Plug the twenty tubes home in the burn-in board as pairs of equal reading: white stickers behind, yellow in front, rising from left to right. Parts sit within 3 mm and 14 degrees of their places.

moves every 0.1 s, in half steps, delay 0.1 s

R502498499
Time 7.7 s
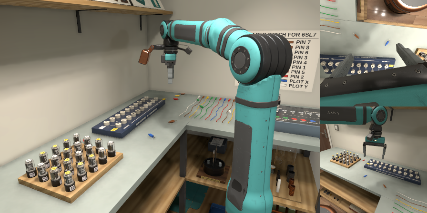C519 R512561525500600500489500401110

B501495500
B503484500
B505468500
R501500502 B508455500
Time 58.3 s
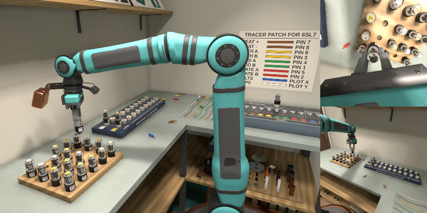C519 R417588465499600500515500401027

R525496614503482500500
R525498614501482502500
R525498611501482502500
R525498611502482499500
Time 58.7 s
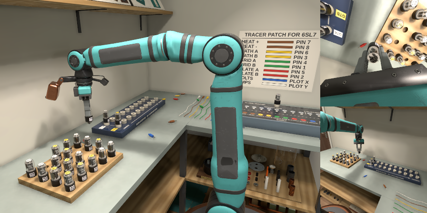C519 R422587486499600500527500404027

R526498612502482499500
R525500614502482499500
R525498614503482500500
R524498612503482500500
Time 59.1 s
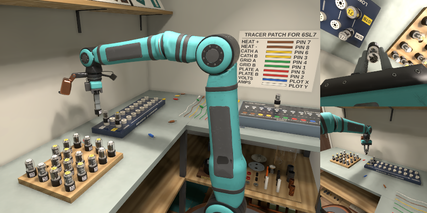C519 R426587508500600499538499408027

R524498612503482500500
R524498612502484499500
R523498605502484499500
R516498573502488499500
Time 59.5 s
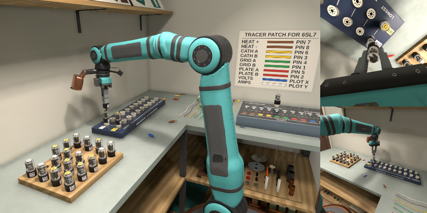C519 R430587530499600500549500413027

R510498536
R505496509
R503496500
hold
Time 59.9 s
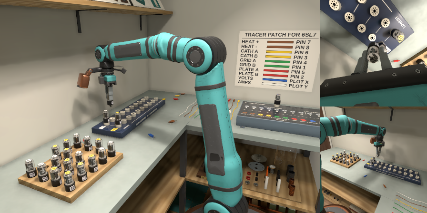C519 R433587540500600500554500416027

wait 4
R502496496
hold
hold
hold
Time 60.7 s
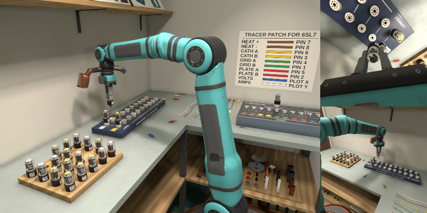C519 R433587540500600500553500415027

R501528502
R503558503
R501576504
R503566503
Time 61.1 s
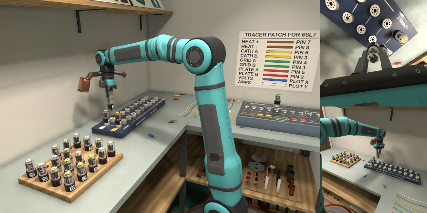C519 R433594540500600500553500415027

R501550502500498503500
R503534500
R504518502
R505510503
